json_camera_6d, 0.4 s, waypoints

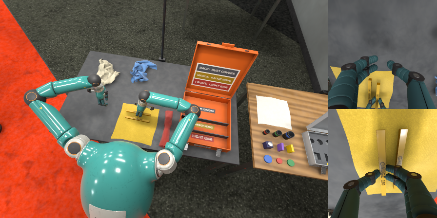R -173 23 1200, -25 42 87, -18 87 -47, 9, tips 0 -12 145, 12 14 146, -12 14 146. L -401 -54 1158, -4 46 89, 16 -87 46, 20, tips 0 19 146, 12 -18 146, -12 -18 147. Base. Camera 1124, 5 -46 -89
{"right": {"position": [-0.173, 0.023, 1.200], "rotation": [0.951, 0.277, 0.140, -0.183, 0.866, -0.466], "gripper": 0.009, "thumb": [0.000, -0.012, 0.145], "index": [0.012, 0.014, 0.146], "middle": [-0.012, 0.014, 0.146]}, "left": {"position": [-0.401, -0.054, 1.158], "rotation": [-0.987, -0.157, 0.039, 0.157, -0.873, 0.462], "gripper": 0.020, "thumb": [0.000, 0.019, 0.146], "index": [0.012, -0.018, 0.146], "middle": [-0.012, -0.018, 0.147]}, "base": [0.000, 0.000, 0.000]}

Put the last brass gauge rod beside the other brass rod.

{"right": {"position": [-0.173, 0.029, 1.211], "rotation": [0.951, 0.275, 0.138, -0.184, 0.869, -0.459], "gripper": 0.000, "thumb": [0.000, 0.009, 0.134], "index": [0.012, -0.002, 0.139], "middle": [-0.012, -0.005, 0.138]}, "left": {"position": [-0.401, -0.054, 1.158], "rotation": [-0.987, -0.157, 0.038, 0.157, -0.873, 0.463], "gripper": 0.020, "thumb": [0.000, 0.020, 0.146], "index": [0.012, -0.018, 0.146], "middle": [-0.012, -0.018, 0.146]}, "base": [0.000, 0.000, 0.000]}
